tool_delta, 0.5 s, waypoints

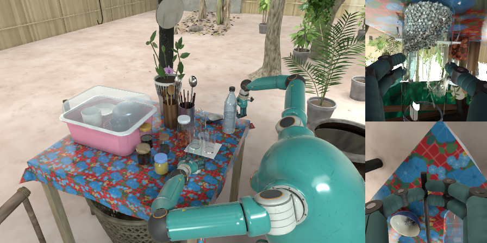R 345 835 1505, -10 97 21, 40 23 -89, 1, tips 0 -11 130, 12 7 130, -12 8 130. L 48 807 1027, 32 29 90, -94 0 33, 59, tips 0 38 145, 12 -38 147, -12 -38 147. Camera 886, -1 50 86, 100 1 0

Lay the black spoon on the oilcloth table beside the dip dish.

R499510536497501501499t500515490i500485489m500486491 L500500500500500500485t500469491i500526495m500526494
